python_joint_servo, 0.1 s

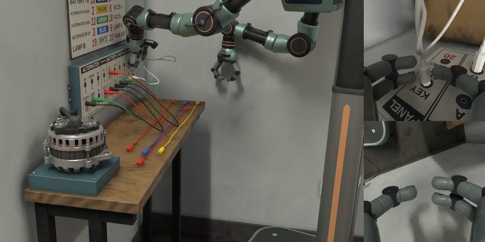R joints 7 3 97 5 -102 0, 463 -244 86, 4 3 -100, 100 1 4, 17, tips 0 -18 129, 12 17 130, -12 17 130. L joints 46 -5 48 29 -73 -80, 713 62 193, 31 -53 -79, -8 81 -58, 18, tips 0 18 129, 12 -17 130, -12 -17 131. Torso joints 819. Base. Camera -320 1543 501, 47 -83 -30, -87 -49 1
right.servo_j([0.118, 0.046, 1.699, 0.081, -1.773, 0.003])
right.gripper.move(0.017)
right.move_thumb(0.000, -0.018, 0.129)
right.move_index(0.012, 0.017, 0.130)
right.move_middle(-0.012, 0.017, 0.130)
left.servo_j([0.802, -0.092, 0.834, 0.499, -1.271, -1.394])
left.gripper.move(0.018)
left.move_thumb(0.000, 0.018, 0.129)
left.move_index(0.012, -0.017, 0.130)
left.move_middle(-0.012, -0.017, 0.131)
torso.move(0.819)
base.move(0.000, 0.000, 0.000)

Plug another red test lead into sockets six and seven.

right.servo_j([0.115, 0.032, 1.675, -0.006, -1.754, 0.004])
right.gripper.move(0.018)
left.servo_j([0.728, -0.084, 1.014, 0.490, -1.367, -1.348])
left.gripper.move(0.019)
left.move_thumb(0.000, 0.019, 0.129)
left.move_index(0.012, -0.018, 0.131)
left.move_middle(-0.012, -0.018, 0.131)
